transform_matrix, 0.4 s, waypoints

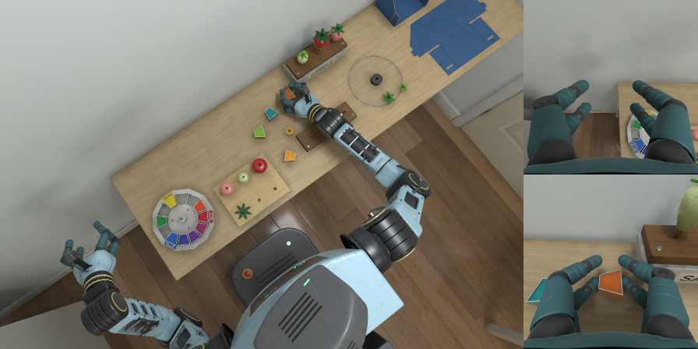R 581 -385 42, 89 7 -45, 7 -100 0, 20, tips 19 -19 130, 19 18 130, -19 23 131, -19 -24 131. L 470 328 323, 82 0 -58, 0 -100 0, 58, tips 19 37 131, 19 -37 131, -19 -37 131, -19 37 131. Base. Camera 222 2 1213, 15 -12 -98, -58 -81 1
right matrix: 0.451 0.073 0.889 0.581 0.029 -0.997 0.067 -0.385 0.892 -0.004 -0.452 0.042; gripper: 0.020; thumb: 0.019 -0.019 0.130; index: 0.019 0.018 0.130; middle: -0.019 0.023 0.131; ring: -0.019 -0.024 0.131
left matrix: 0.576 -0.004 0.817 0.470 -0.004 -1.000 -0.003 0.328 0.817 -0.001 -0.576 0.323; gripper: 0.058; thumb: 0.019 0.037 0.131; index: 0.019 -0.037 0.131; middle: -0.019 -0.037 0.131; ring: -0.019 0.037 0.131
base: 0.000 0.000 0.000

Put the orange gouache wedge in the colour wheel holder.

right matrix: 0.452 0.077 0.889 0.577 0.031 -0.997 0.071 -0.380 0.891 -0.005 -0.453 0.075; gripper: 0.028; thumb: 0.019 -0.022 0.131; index: 0.019 0.022 0.131; middle: -0.019 0.022 0.131; ring: -0.019 -0.021 0.131
left middle: -0.019 -0.038 0.130; ring: -0.019 0.038 0.130
